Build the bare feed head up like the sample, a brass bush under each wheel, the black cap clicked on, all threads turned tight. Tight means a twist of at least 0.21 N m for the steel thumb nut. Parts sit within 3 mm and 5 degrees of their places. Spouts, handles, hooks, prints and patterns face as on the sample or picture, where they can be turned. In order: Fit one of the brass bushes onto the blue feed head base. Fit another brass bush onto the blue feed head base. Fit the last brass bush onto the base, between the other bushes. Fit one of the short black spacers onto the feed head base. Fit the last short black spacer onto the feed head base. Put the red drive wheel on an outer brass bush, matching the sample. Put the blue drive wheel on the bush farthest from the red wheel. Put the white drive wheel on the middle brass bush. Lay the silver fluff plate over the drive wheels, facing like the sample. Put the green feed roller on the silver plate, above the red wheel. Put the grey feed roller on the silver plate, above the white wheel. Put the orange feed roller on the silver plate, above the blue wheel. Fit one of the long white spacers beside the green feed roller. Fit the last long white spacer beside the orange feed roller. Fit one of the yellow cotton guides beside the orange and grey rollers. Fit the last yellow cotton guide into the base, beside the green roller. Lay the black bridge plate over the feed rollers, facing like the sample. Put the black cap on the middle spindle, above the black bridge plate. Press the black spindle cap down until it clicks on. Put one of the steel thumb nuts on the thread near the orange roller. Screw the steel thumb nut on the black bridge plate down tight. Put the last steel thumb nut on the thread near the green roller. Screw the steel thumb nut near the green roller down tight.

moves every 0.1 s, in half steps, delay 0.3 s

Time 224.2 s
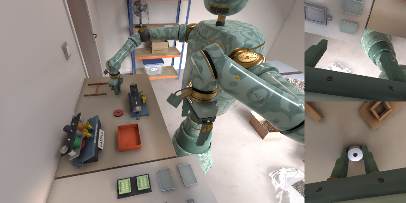C539 R436657461500600500532500595028e484570506 L529593326500600499479501598110e590562295

R503452497498490500500
R511428486498482500500e501450513
R520412474500474500500
R532416454500470500500
R544430438500468498500
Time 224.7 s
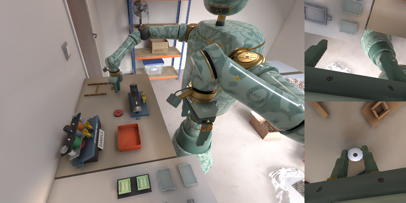C539 R437648460500600499524501597028e484564508 L529593326500600499479501598110e590562295

R552446427500468498500
R558458420500470500500
R560464419500470500500
R560466419500470498500
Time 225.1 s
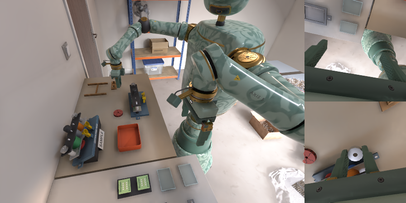C539 R446633448500600500501500600028e484554505 L529593326500600499479501598110e590562295

R558466418500470498500
R558468418500470500500
R558470418498470500500
R558476422498470500500
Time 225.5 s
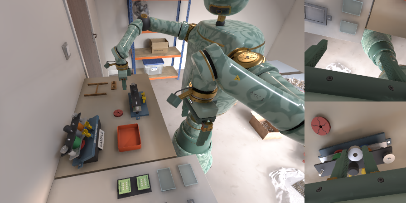C539 R459626431500600501478499598028e483550495 L529593326500600499479501598110e590562295

R554494428498476500500
R548514439500484500500
R531530460500492500500
R514536481
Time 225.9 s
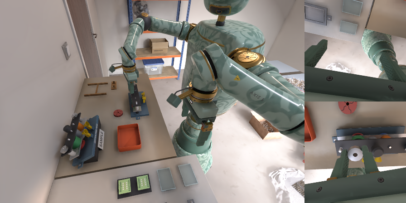C539 R471621414500600500459500591028e484548483 L529593326500600499479501598110e590562295

R503528495
R500514500
R502506502
hold
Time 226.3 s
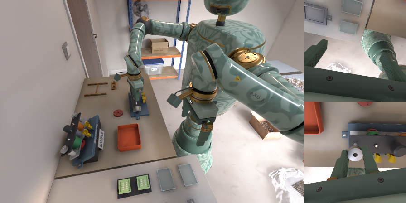C539 R476628408500600500455500589028e484552477 L529593326500600499479501598110e590562295

R500500502
hold
R500500500
hold
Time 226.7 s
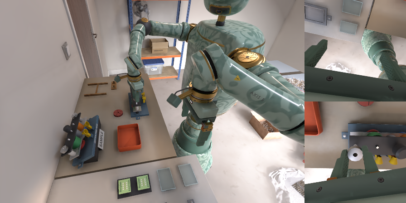C539 R476629408500600500455500589028e484552477 L529593325500600499479501598110e590562295

hold
hold
R502498502
hold
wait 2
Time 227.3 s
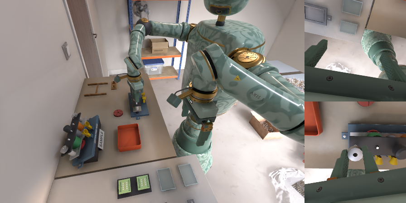C539 R476629408500600500455500589028e484552477 L529593325500600499479501598110e590562295

R502508500
R504514501
R504516501500498500500
R502516500
R502516500
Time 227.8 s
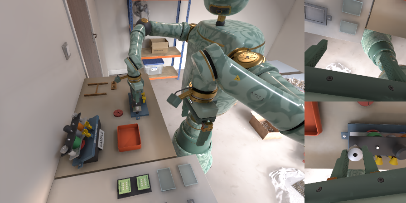C539 R476631408500600500455500590028e484553477 L529593326500600499479501598110e590562295

R502514500
R500512500
R500512500
R502508500
